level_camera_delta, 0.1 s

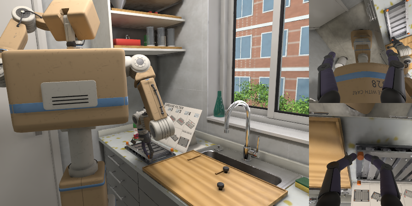R -51 502 1126, 17 98 11, -56 0 83, 19, tips 0 -18 147, 0 17 146. L -414 48 1150, 0 100 0, 98 0 20, 126, tips 0 75 146, 0 -74 147. Base. Camera 552, -1 17 99, 100 4 0

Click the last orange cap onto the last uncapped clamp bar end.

R500500500500500500510t500495499i500504500 L500500500500500500500
